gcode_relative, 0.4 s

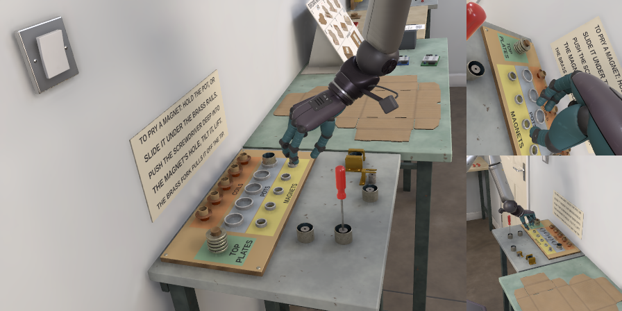R 550 -26 112, 32 -9 -94, 67 73 16, 31, tips 15 24 124, 24 70 126, 6 70 125, -10 40 66, -22 39 60. Base. Camera 242 772 554, 46 -77 -44, -88 -44 -15

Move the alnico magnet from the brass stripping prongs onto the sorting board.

G91 G1 X-30.7 Y-44.8 Z-26.9 A-2.0 B5.3 C22.0 S31.7
